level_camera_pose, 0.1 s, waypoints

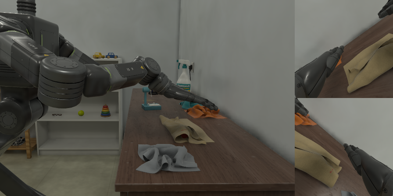R 140 223 804, 22 97 3, 96 -22 14, 29, tips 56 104 75, 27 143 97, 4 153 102, -18 145 98, -40 123 85. L 106 224 1048, 22 98 2, -97 22 -10, 30, tips 55 -104 74, 27 -144 97, 4 -153 102, -17 -145 98, -40 -123 85. Base. Camera 1108, 0 18 98, 100 -1 0
R535556451522597503596478514029t500500500i500500500m500500500r500500500l500500500 L526556512522598502403522490030t500500500i500500500m500500500r500500500l500500500 B500500500

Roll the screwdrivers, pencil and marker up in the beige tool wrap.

R528560453529595508592470524029t500499501 L520560507531595496405531498029
